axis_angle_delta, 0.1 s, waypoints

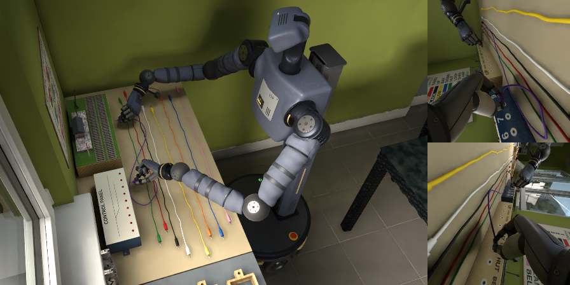R 622 -371 51, 82 -2 -57, 7 100 7, 0, tips 14 36 124, 17 57 125, 7 45 63, -10 43 57, -21 42 51. L 647 -19 52, 81 -4 -58, 7 100 2, 0, tips 13 -36 124, 17 -57 126, 7 -45 63, -10 -43 57, -22 -41 51. Base. Camera 798 962 1413, -29 -59 -76, -92 38 5

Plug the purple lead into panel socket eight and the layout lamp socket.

right position: 1.0 0.0 -0.6; rotation: -0.39 0.27 -0.88 0.6; gripper: 0.0; thumb: 0.2 1.1 -0.3; index: 0.1 -1.1 -0.4; middle: 0.0 0.0 -0.1; ring: 0.0 -0.1 0.1
left position: 0.9 -0.1 -0.6; rotation: 0.23 -0.41 0.88 0.5; gripper: 0.0; thumb: 0.2 -1.1 -0.3; index: 0.2 1.2 -0.4; middle: 0.0 0.0 0.1; ring: 0.0 -0.1 0.0; little: 0.0 0.0 0.0
base: 0.0 0.0 -0.1
